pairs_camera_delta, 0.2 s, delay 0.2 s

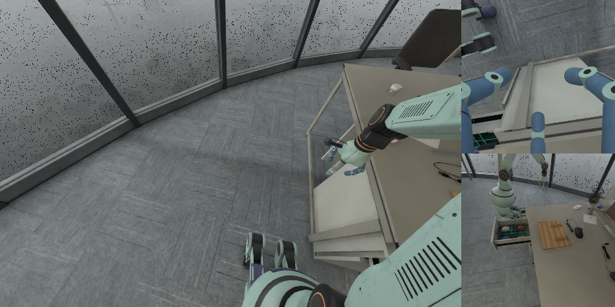R 412 57 602, -1 55 83, 84 -45 31, 69, tips 0 -42 147, 37 21 147, -37 21 147. Base. Head 9 57. Camera 845, 0 -55 -84

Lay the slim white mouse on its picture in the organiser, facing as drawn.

position x=+0 y=+1 z=-1 rotation rx=+0.1 ry=+0.1 rz=+0.0 grip=-1 thumb thumb_x=+0 thumb_y=-1 thumb_z=+0 index index_x=+0 index_y=+0 index_z=+0 middle middle_x=+1 middle_y=+0 middle_z=+0 | base forward=+115 left=-19 turn_left=-10.5
